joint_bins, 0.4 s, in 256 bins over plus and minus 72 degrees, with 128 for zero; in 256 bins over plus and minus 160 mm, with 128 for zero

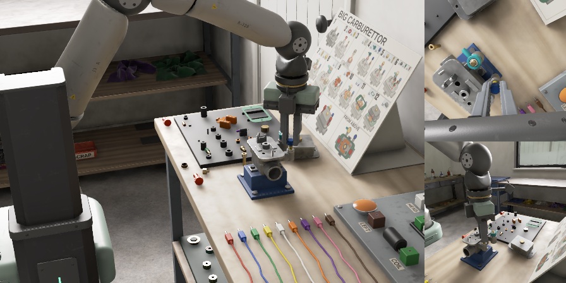R joints 107 26 19 95 -9 61 -50, 13 -525 971, 0 0 -100, -58 -82 0, 14. Torso joints 462. Camera -1285 -23 1649, 87 -22 -44, -26 -96 -3

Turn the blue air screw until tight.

113 127 109 128 138 128 203 21 128
